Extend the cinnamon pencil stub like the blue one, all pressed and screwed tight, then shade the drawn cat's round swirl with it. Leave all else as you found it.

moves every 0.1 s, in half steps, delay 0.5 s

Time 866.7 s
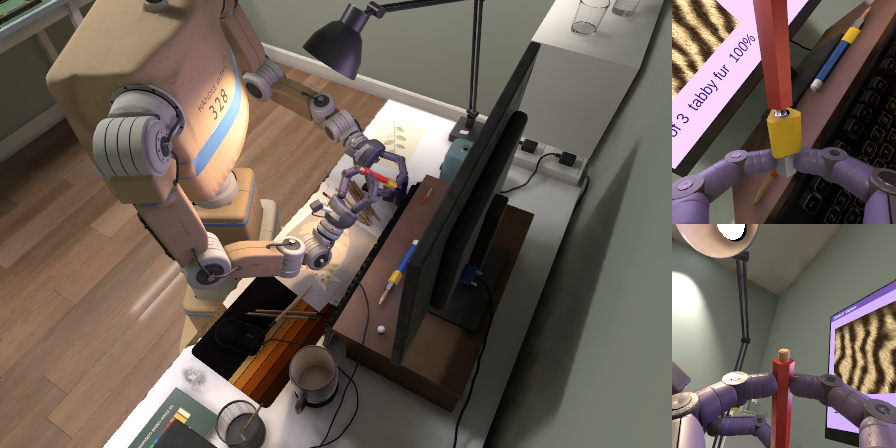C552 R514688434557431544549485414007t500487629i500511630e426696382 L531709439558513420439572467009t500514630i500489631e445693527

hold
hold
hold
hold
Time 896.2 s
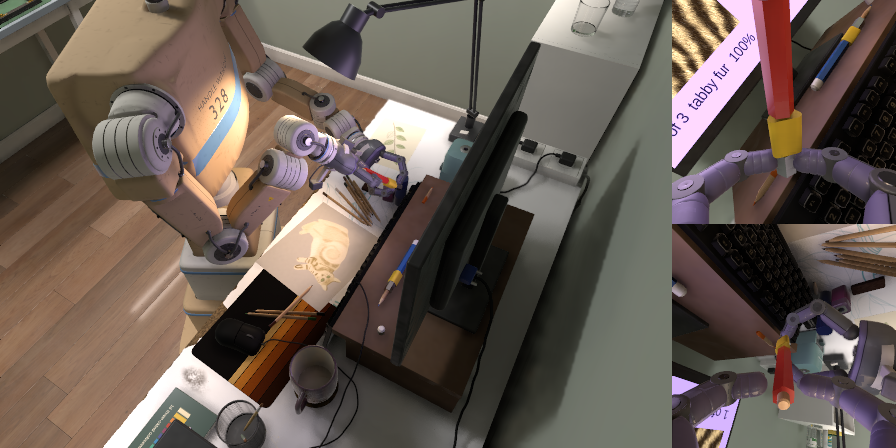C552 R515692435565572524448519583023t500480630i500519631e434694396 L532709439558513420439572467009t500514630i500489631e445693527

R498498501
R498498501499500498500
R497498499
hold
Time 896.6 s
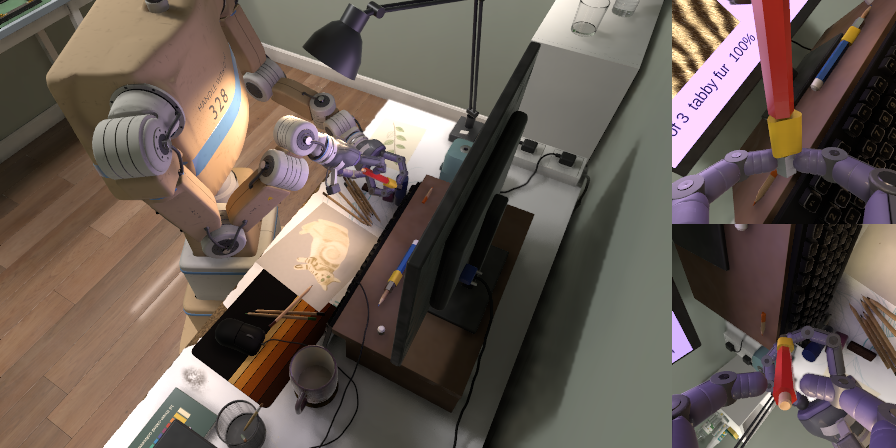C552 R515692434565572524424559528023t500480630i500519631e432694400 L532709439558513420439572467009t500514630i500489631e445693527

R497498499500498500500t500506501i500495500
R498498501493494497500
R497496499490488495500t500505500i500495500
R497496499491490496500t500503500i500495500
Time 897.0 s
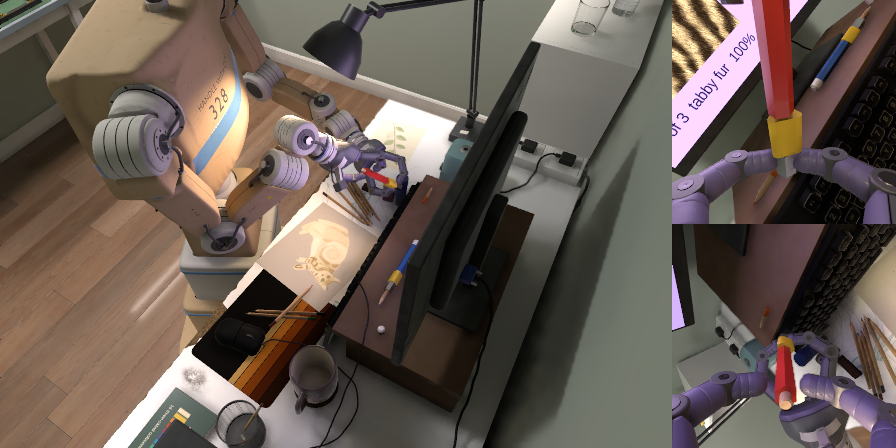C552 R515692435565572523425565510023t500480630i500519631e432694401 L532709439558513420439572467009t500514630i500489631e445693527

R496498500500498500500t500502500i500495500
R498498501515516505500t500498499i500499499
R498498501531536511500t500503497i500492495
R498498501549556516500t500508494i500486490
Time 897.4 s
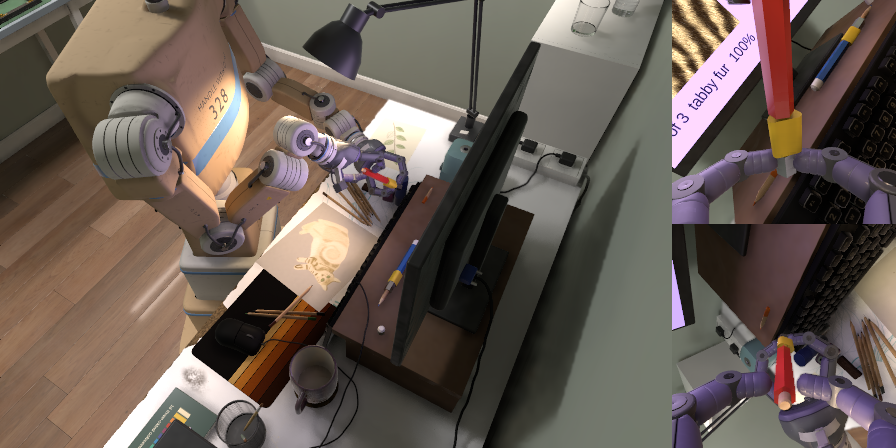C552 R515692435565572523425566508016t500484630i500516631e432694401 L532709439558513420439572467009t500514630i500489631e445693527

R497496499563570521500t500512493i500482488
R497496499570576524500i500483490
R498496501571576526500t500512493i500482489
R498496501573578525500
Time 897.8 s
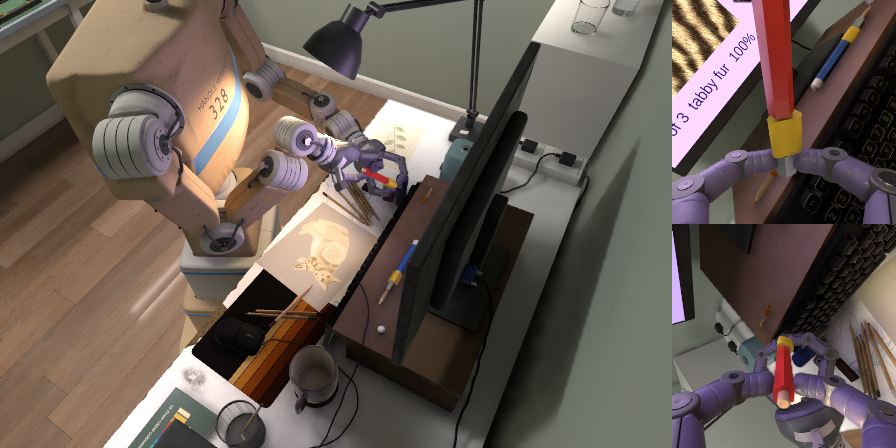C552 R514692435565572524425566508012t500485630i500513631e432694401 L532709439558513420439572467009t500514630i500489631e445693527

R497496499573578525500
R497496499570576524500
R497496499568576525500
R498498501570578524500
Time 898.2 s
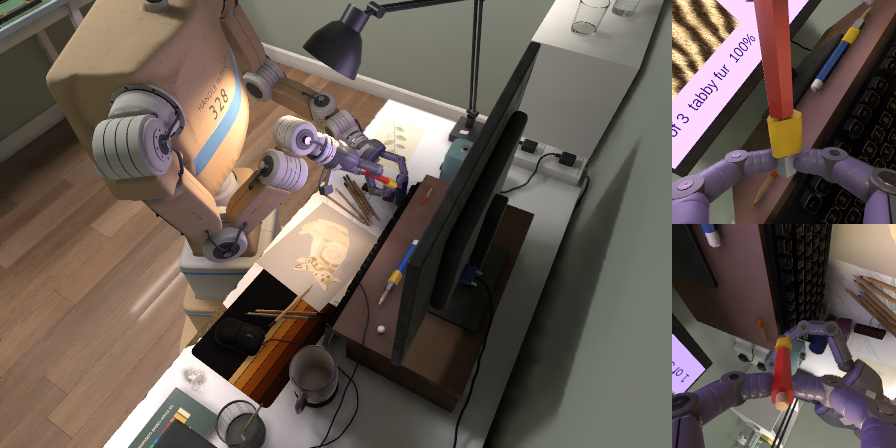C552 R515692435566572523434540563009t500486629i500512630e433694396 L532709439558513420439572467009t500514630i500489631e445693527

R498498501570578524500
R497498499571578526500
R497496499570576524500
R497496499570576524500
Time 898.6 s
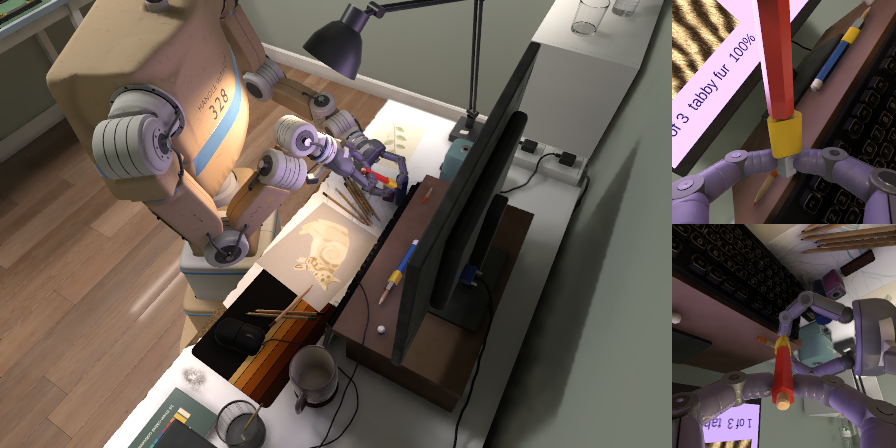C552 R515692435566572524478489597009t500487629i500512630e434694393 L532709439558513420439572467009t500514630i500489631e445693527

R497496499570578524500
R497498499570576524500
R498498501573578525500
R498498501573578525500e504498495
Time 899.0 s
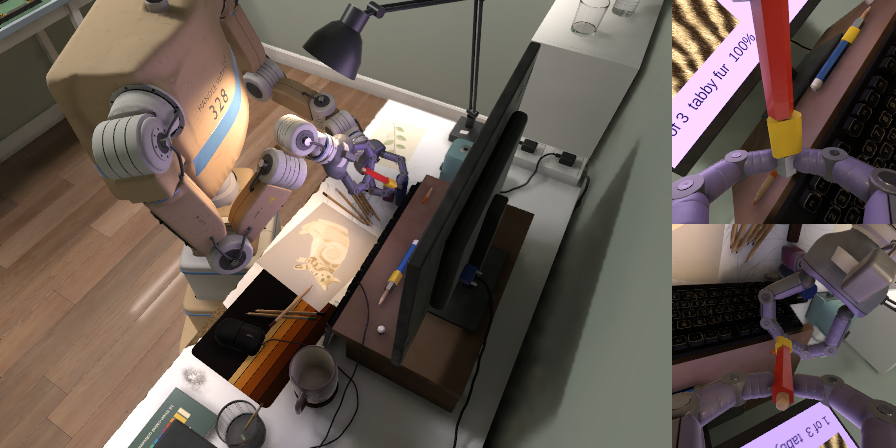C552 R515692435565572523535444575009t500487629i500512630e437694389 L532709439558513420439572467009t500514630i500489631e445693528

R497496499570578524500
R497496499568576525500
R497498499570576524500
R498498501570576524500
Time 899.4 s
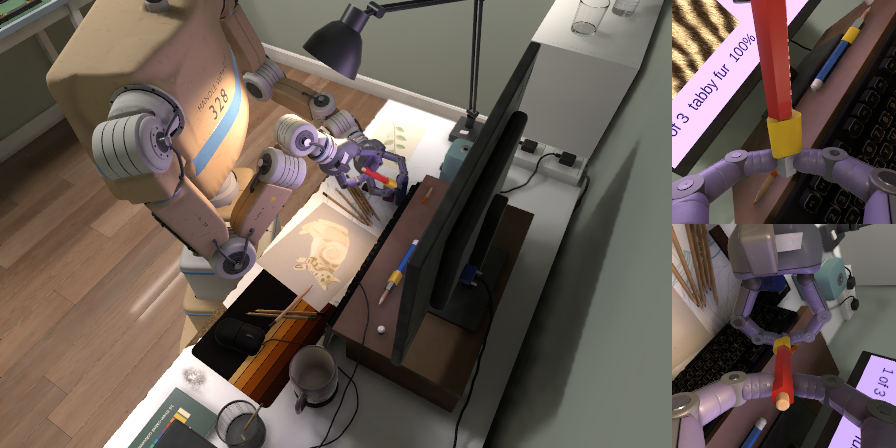C552 R515692434566572523571431513009t500487629i500512630e439693385 L532709439558513420439572467009t500514630i500489631e445693528

R498496501570578524500
R497496499570576524500
R497498499573578525500
R497498502570576524500
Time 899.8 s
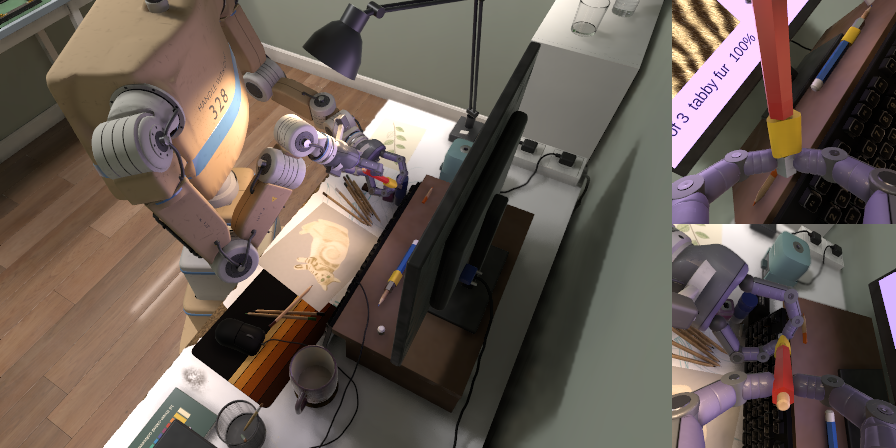C552 R515692434566572523568456441009t500487629i500512630e440692383 L532709439558513420439572467009t500514630i500489631e445693528

R497498502567576523500
R498498501558564520500
R498498501546550516500
R498496501524526508500
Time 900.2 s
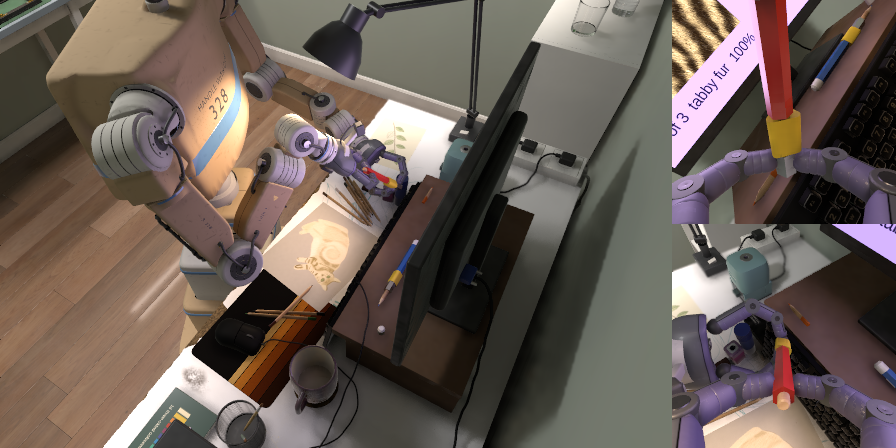C552 R515692434566572523527506404009t500487629i500512630e443691380 L532709439558513420439572467009t500514630i500489631e445693527

R497496502509510504500
hold
hold
Rt500509495i500485491
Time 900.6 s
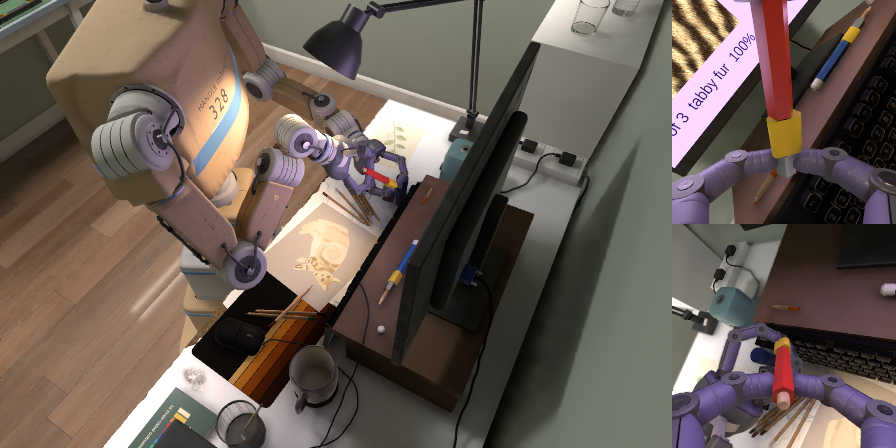C552 R515692434566572523474550417009t500487629i500512630e445690377 L532709439558513420439572467009t500514630i500489631e445693527

Rt500503499i500495498
Rt500499500i500501500
Rt500497500i500503500
R497498499t500495500i500505500
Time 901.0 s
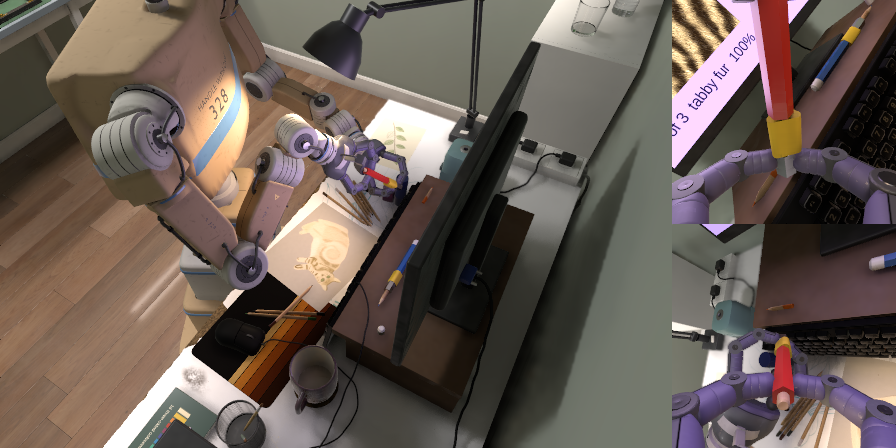C552 R515692434565572523462558427009t500487629i500512630e445690377 L532709439558513420439572467009t500514630i500489631e445693527

Rt500494500i500506500
Rt500496500i500505500
hold
Ri500501500
hold
R498496501496496498500
R498496501484482494500
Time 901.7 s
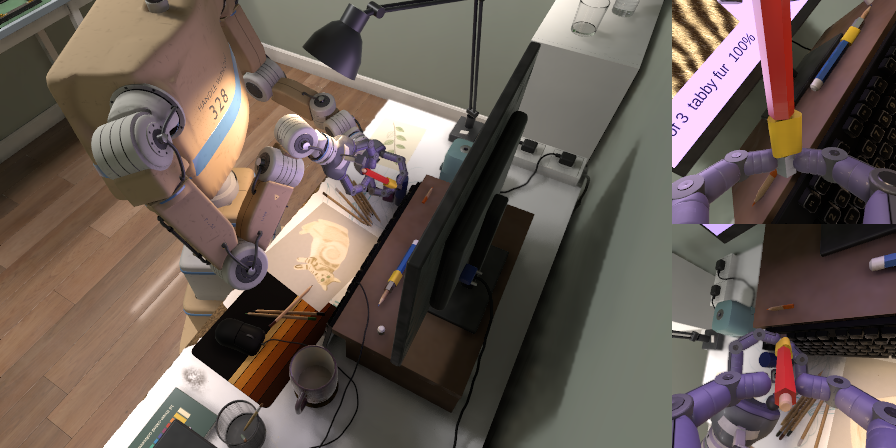C552 R515692434565572523463558427019t500481630i500517631e445690377 L532709439558513420439572468009t500514630i500489631e445693527

R498498501466464488500
R497498502448444481500
R497498499436428477500
R497498499429422474500
R497498502426420474500
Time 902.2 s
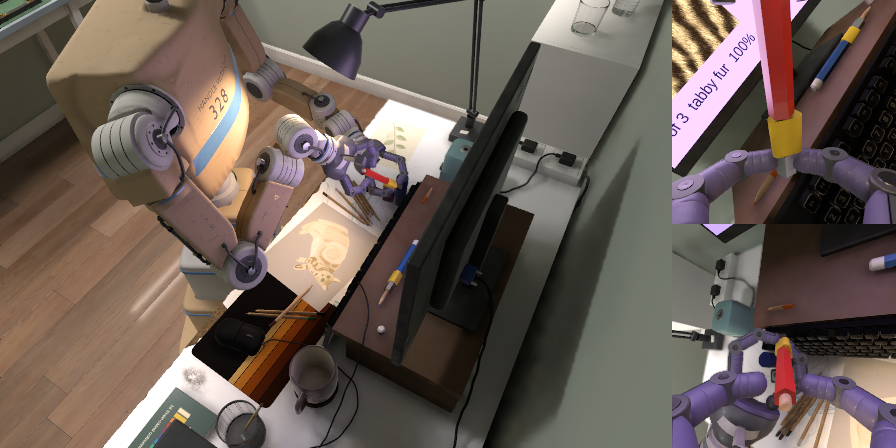C552 R515692434566572523463557427024t500479630i500520631e445690377 L532709439558513420439572467009t500514630i500489631e445693527

R498496501426420474500
R498498501427420475500
R497498499426420474500
R497498499426418474500
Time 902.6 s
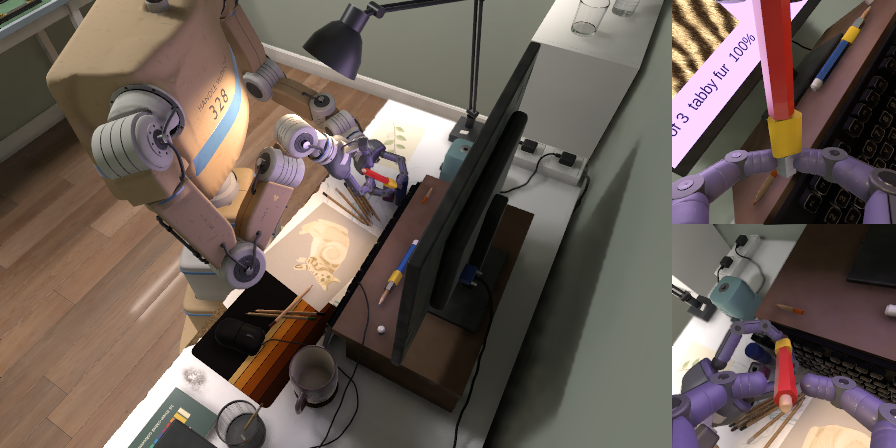C552 R515692434566572523501531405024t500479630i500520631e444691379 L532709439558513420439572467009t500514630i500489631e445693527

R497496499426420474500
R497496502426420474500
R498498501426420474500
R498498501424418475500
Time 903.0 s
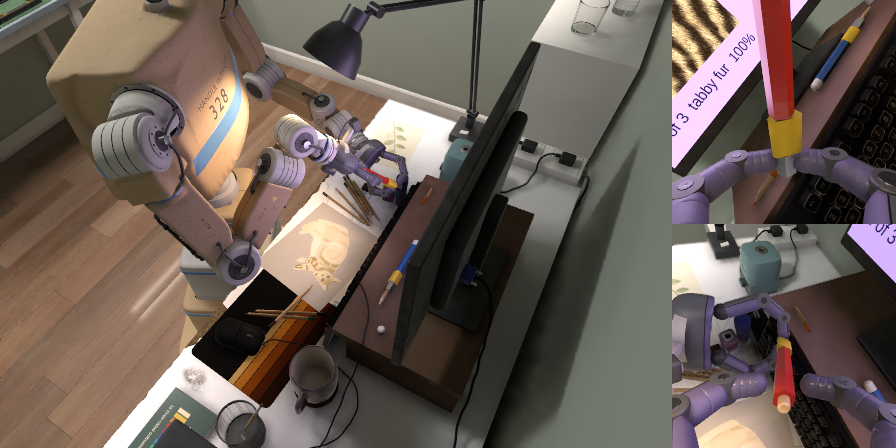C552 R515692434566572523554477419024t500479630i500520631e441692382 L532709439558513420439572467009t500514630i500489631e445693527

R498498501424420475500
R498498501426420474500
R497498499427420475500
R497496499427420475500
